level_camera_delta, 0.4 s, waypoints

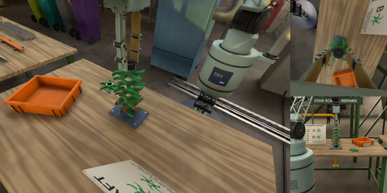R -41 236 450, 0 100 0, -47 0 -88, 63. Base. Camera 1320, 5 68 74, 100 -8 0

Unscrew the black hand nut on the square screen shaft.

R500501500500573500500 B500500500
